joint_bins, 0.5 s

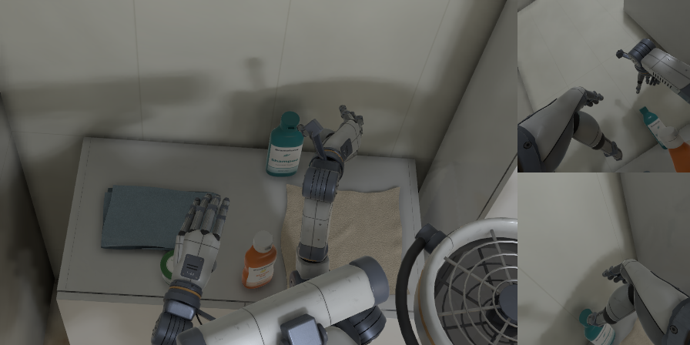R joints 28 15 28 132 -28 -96 73, 404 -477 295, 80 -31 -51, -31 -95 8, 82, tips 15 -2 125, 21 95 127, 4 96 126, -12 96 122, -28 97 106. L joints 25 13 -48 131 17 -37 15, 366 -151 276, 46 -74 -49, -26 42 -87, 96, tips 15 12 123, 21 -106 124, 4 -106 125, -13 -107 122, -28 -104 102. Torso joints 549. Camera -162 386 1625, 35 -42 -83, -69 -72 8

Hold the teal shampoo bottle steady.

129 148 166 95 220 130 81 190 128 134 128 128 125 128 128 125 128 128 124 128 128 126 129 128 128 128 128 128 128 128 255 128 128 128 128 128 128 128 128 128 128 128 128 128 128 128 128
